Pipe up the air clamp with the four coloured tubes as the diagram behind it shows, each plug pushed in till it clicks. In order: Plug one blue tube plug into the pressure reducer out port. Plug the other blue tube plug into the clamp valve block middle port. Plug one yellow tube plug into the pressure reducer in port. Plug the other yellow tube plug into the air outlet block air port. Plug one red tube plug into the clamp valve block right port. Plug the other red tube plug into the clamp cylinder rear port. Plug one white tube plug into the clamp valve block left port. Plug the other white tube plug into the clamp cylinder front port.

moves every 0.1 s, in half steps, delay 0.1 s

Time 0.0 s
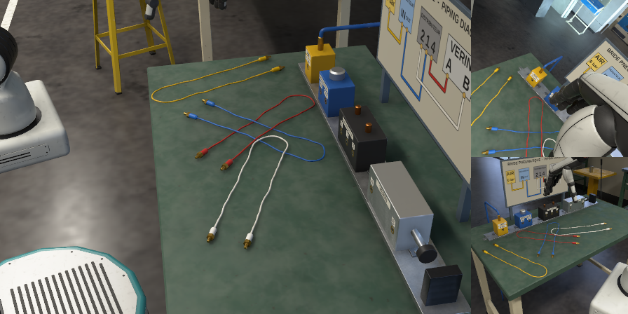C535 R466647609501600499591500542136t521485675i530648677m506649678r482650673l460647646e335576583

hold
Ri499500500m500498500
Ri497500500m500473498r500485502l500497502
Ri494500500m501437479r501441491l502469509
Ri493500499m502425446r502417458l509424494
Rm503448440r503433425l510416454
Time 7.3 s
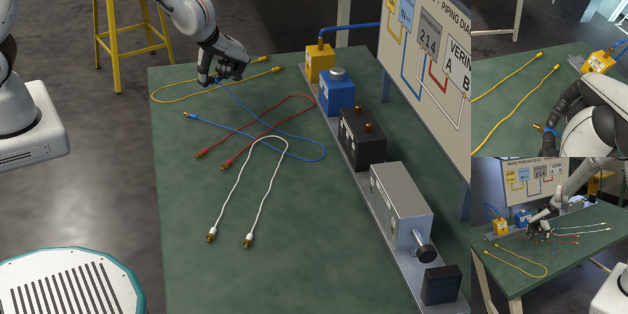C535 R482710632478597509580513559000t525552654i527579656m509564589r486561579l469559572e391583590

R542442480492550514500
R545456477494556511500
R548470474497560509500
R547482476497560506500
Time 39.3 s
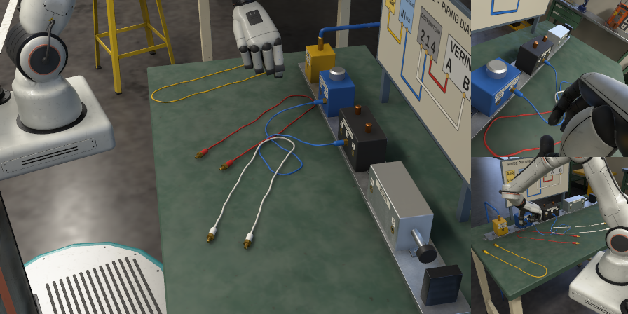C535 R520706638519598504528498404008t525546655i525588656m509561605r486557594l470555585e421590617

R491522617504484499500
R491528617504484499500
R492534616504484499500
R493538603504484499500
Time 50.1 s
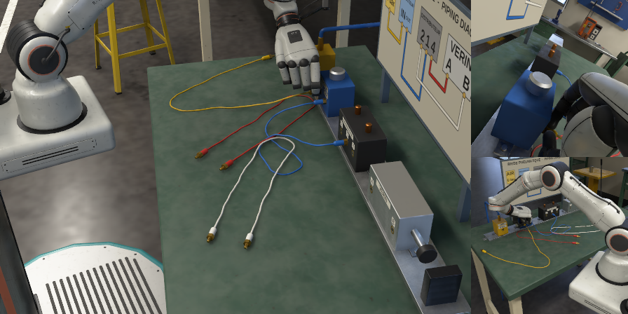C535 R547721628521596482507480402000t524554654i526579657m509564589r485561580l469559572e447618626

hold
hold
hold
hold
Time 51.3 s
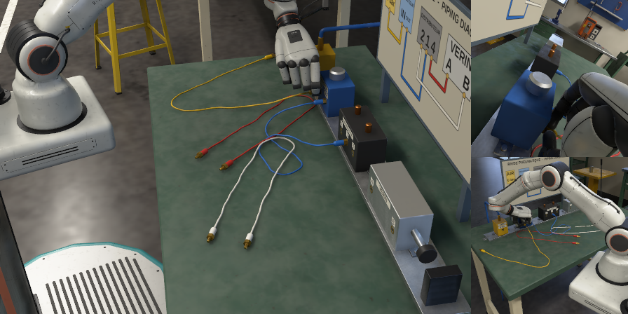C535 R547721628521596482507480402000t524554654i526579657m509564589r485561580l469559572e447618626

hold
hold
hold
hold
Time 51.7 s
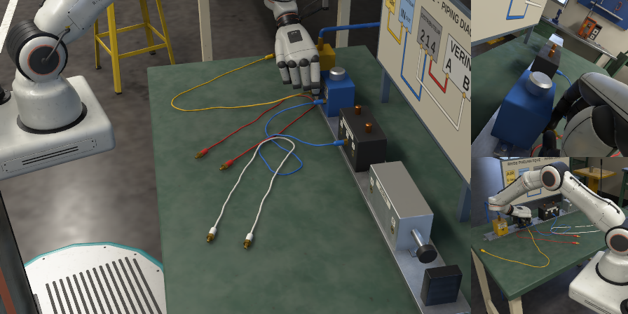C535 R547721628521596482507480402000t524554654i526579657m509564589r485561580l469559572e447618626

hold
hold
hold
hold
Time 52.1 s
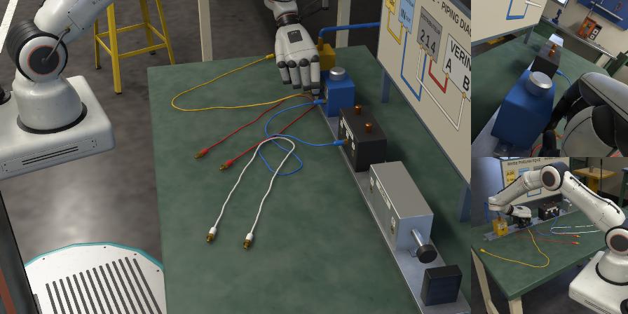C535 R547721628521596482507480402000t524554654i526579657m509564589r485561580l469559572e447618626

hold
hold
hold
hold
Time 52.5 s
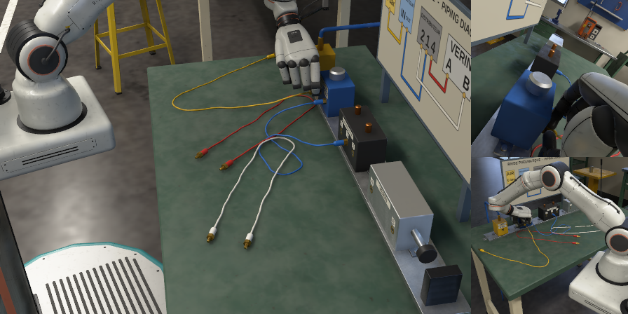C535 R547721628521596482507480402000t524554654i526579657m509564589r485561580l469559572e447618626

Rt501514493
hold
hold
hold
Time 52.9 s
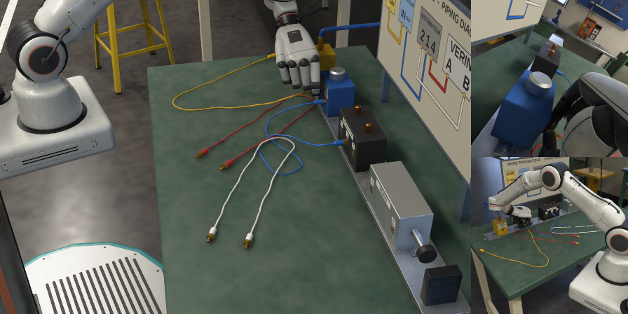C535 R547721628521596482507480402000t523554654i526579657m509564589r485561580l469559572e447618626

hold
hold
hold
hold
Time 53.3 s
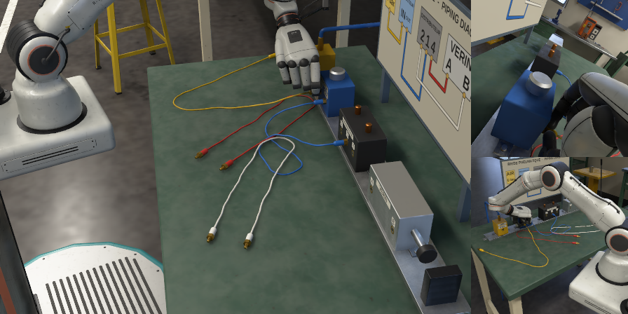C535 R547721628521596482507480402000t523554654i526579657m509564589r485561580l469559572e447618626

hold
hold
hold
hold
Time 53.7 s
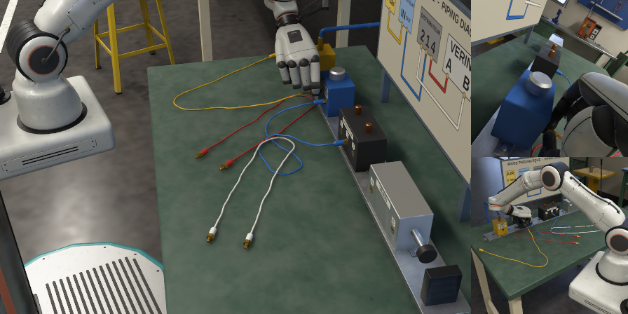C535 R547721628521596482507480402000t523554654i526579657m509564589r485561580l469559572e447618626

hold
hold
hold
hold
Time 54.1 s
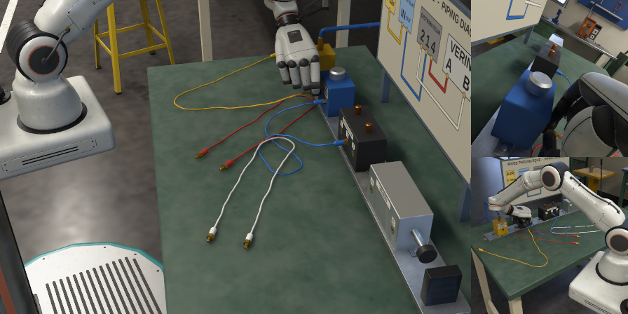C535 R547721628521596482507480402000t523554654i526579657m509564589r485561580l469559572e447618626

hold
Rt500514493
hold
hold
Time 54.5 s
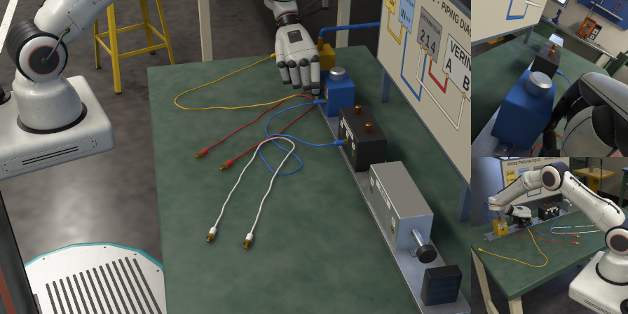C535 R547721628521596482507480402000t523554654i526579657m509564589r485561580l469559572e447618626

hold
hold
hold
hold
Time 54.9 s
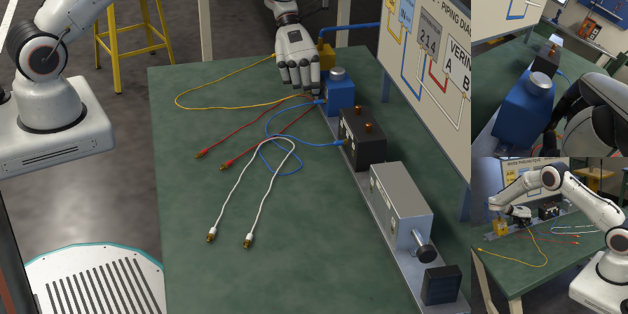C535 R547721628521596482507480402000t523554654i526579657m509564589r485561580l469559572e447618626

hold
hold
hold
hold
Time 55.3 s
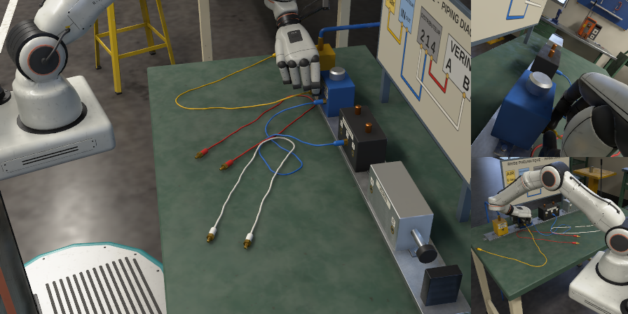C535 R547721628521596482507480402000t523554654i526579657m509564589r485561580l469559572e447618626

hold
hold
hold
hold
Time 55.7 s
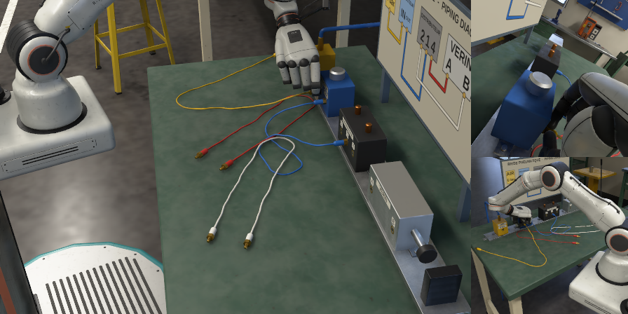C535 R547721628521596482507480402000t523554654i526579657m509564589r485561580l469559572e447618626

hold
hold
hold
hold
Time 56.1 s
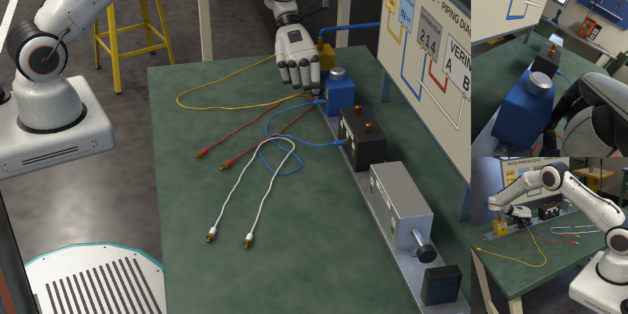C535 R547721628521596482507480402000t523554654i526579657m509564589r485561580l469559572e447618626

hold
hold
hold
hold
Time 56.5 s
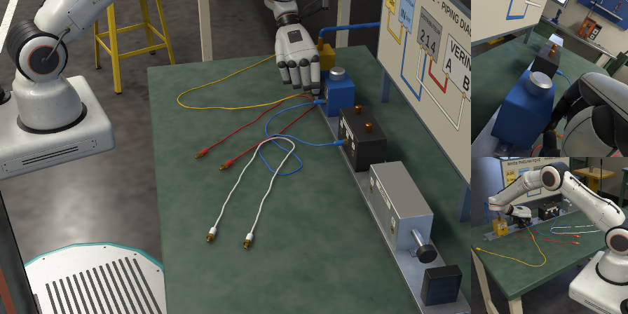C535 R547721628521596482507480402000t523554654i526579657m509564589r485561580l469559572e447618626

hold
hold
hold
hold
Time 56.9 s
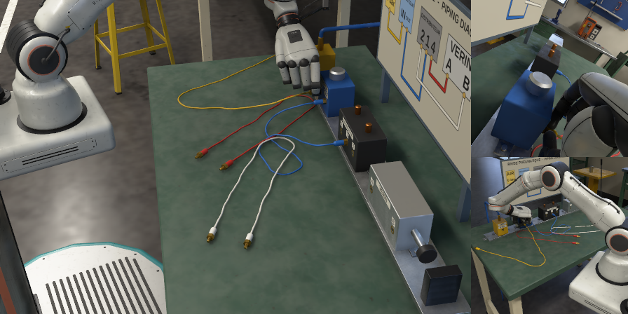C535 R547721628521596482507480402000t523554654i526579657m509564589r485561580l469559572e447618626

hold
hold
hold
hold
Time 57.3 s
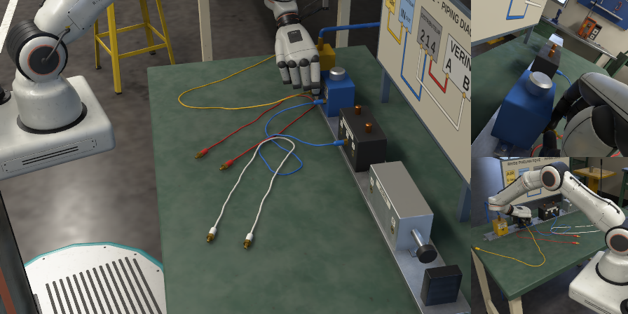C535 R547721628521596482507480402000t523554654i526579657m509564589r485561580l469559572e447618626

hold
Rt499514492
hold
hold
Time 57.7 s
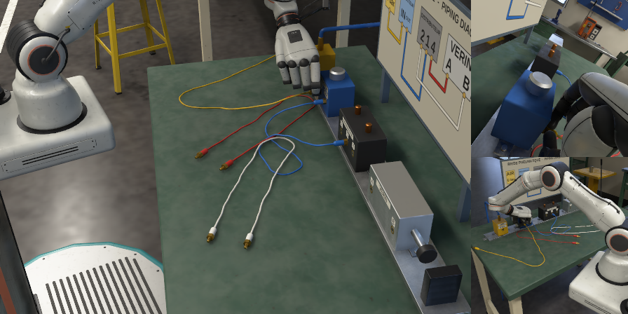C535 R547721628521596482507480402000t522554654i526579657m509564589r485561580l469559572e447618626

hold
hold
hold
hold
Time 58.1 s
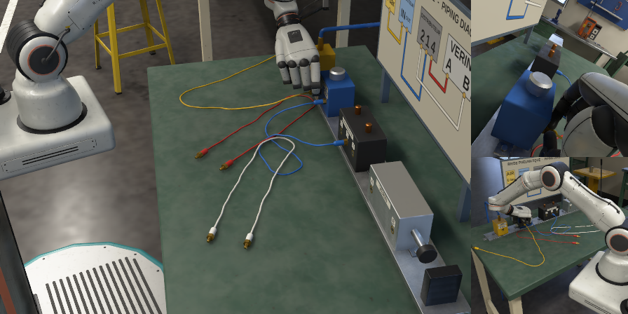C535 R547721628521596482507480402000t522554654i526579657m509564589r485561580l469559572e447618626

hold
hold
hold
hold
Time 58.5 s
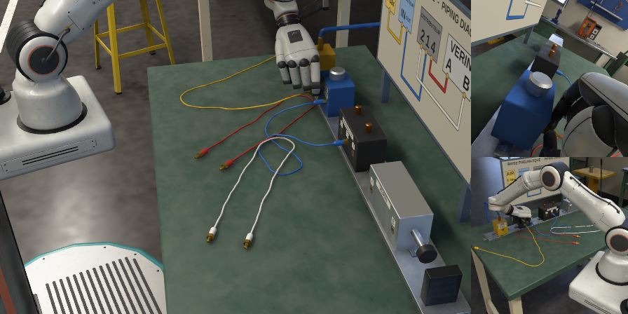C535 R547721628521596482507480402000t522554654i526579657m509564589r485561580l469559572e447618626

hold
hold
hold
hold
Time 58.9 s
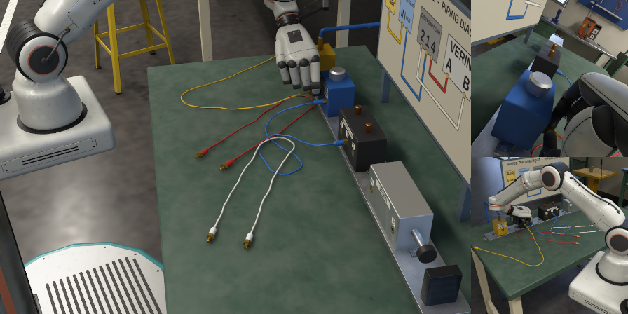C535 R547721628521596482507480402000t522554654i526579657m509564589r485561580l469559572e447618626

hold
hold
hold
hold
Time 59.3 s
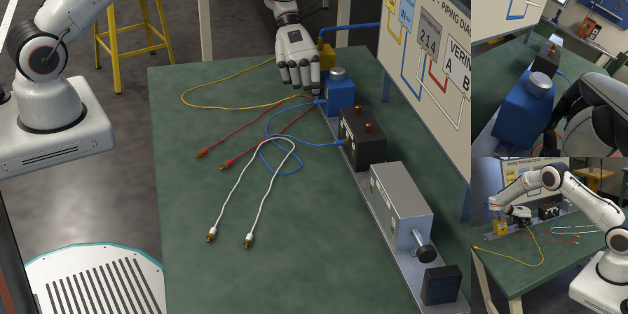C535 R547721628521596482507480402000t522554654i526579657m509564589r485561580l469559572e447618626

hold
hold
hold
hold
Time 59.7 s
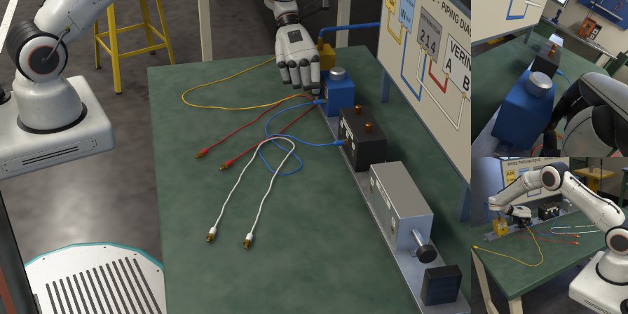C535 R547721628521596482507480402000t522554654i526579657m509564589r485561580l469559572e447618626

hold
hold
hold
hold
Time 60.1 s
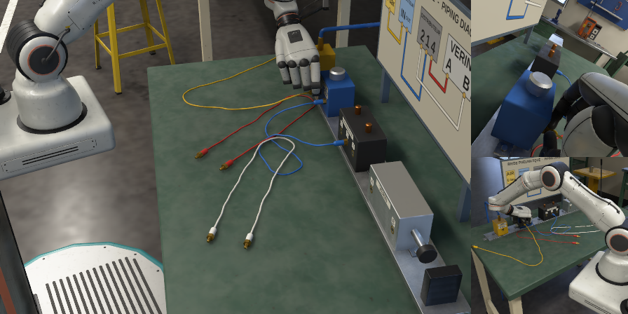C535 R547721628521596482507480402000t522554654i526579657m509564589r485561580l469559572e447618626

hold
hold
hold
hold
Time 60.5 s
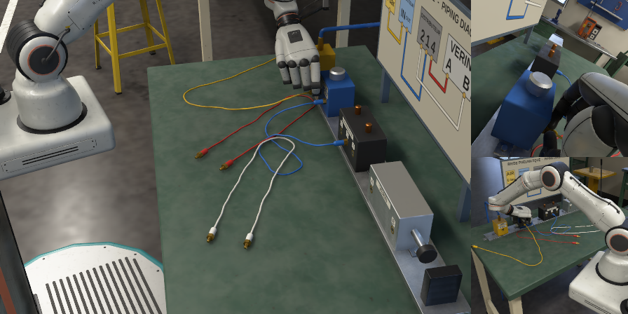C535 R547721628521596482507480402000t522554654i526579657m509564589r485561580l469559572e447618626

hold
hold
hold
hold
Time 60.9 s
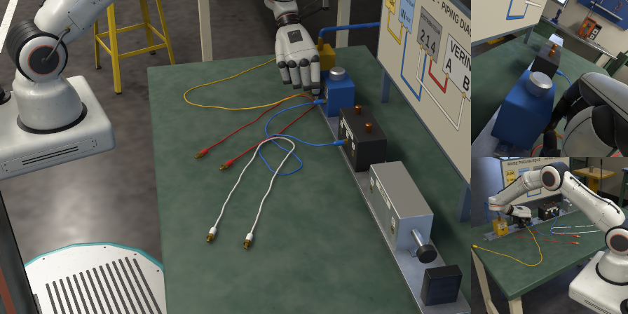C535 R547721628521596482507480402000t522554654i526579657m509564589r485561580l469559572e447618626

hold
hold
hold
hold
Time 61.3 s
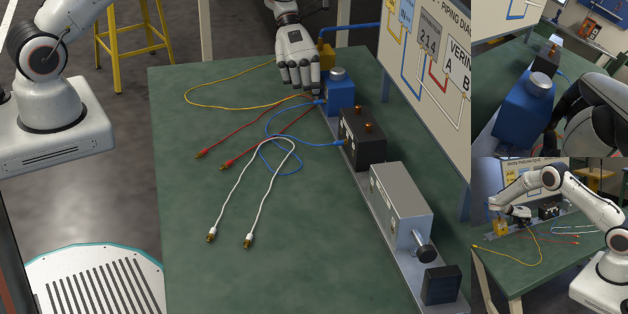C535 R547721628521596482507480402000t522554654i526579657m509564589r485561580l469559572e447618626

hold
hold
hold
hold
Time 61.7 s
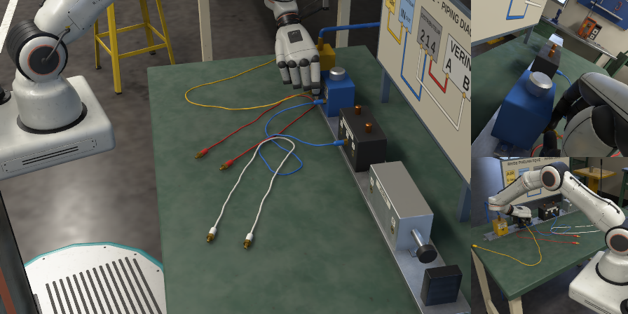C535 R547721628521596482507480402000t522554654i526579657m509564589r485561580l469559572e447618626

hold
hold
hold
hold
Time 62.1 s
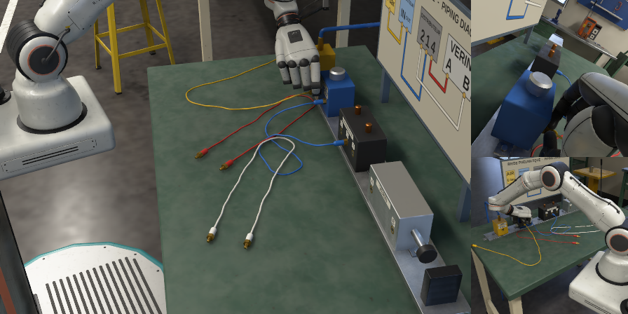C535 R547721628521596482507480402000t522554654i526579657m509564589r485561580l469559572e447618626

hold
hold
hold
hold
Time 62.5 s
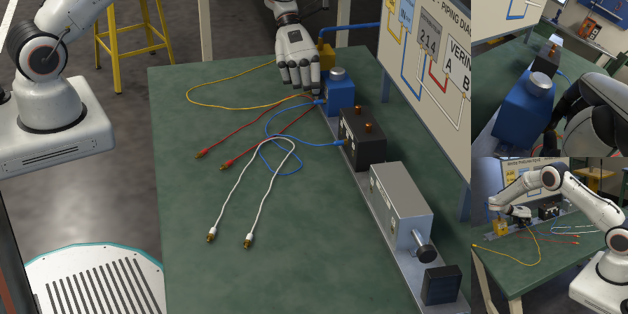C535 R547721628521596482507480402000t522554654i526579657m509564589r485561580l469559572e447618626

hold
hold
hold
hold
